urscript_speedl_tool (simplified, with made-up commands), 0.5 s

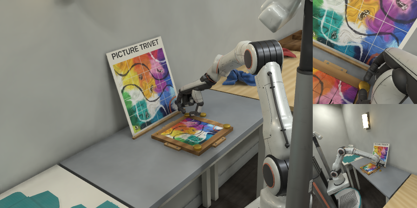R 87 686 1433, -19 97 -17, -74 -3 67, 12, tips 25 42 156, 25 86 157, 9 64 89, -14 61 79, -31 59 72. Base. Camera 1528, -3 40 92, 100 8 0

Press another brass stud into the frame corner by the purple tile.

speedl(in_tool([-0.007, -0.009, -0.043, 0.00, 0.00, 0.00]), a=5)
rq_move(217)
set_thumb([0.000, -0.021, 0.000])
set_index([-0.002, 0.028, 0.000])
set_middle([0.000, -0.002, 0.012])
set_ring([0.001, 0.001, 0.007])
set_little([-0.002, 0.001, 0.006])
set_base([0.000, 0.000, 0.000])
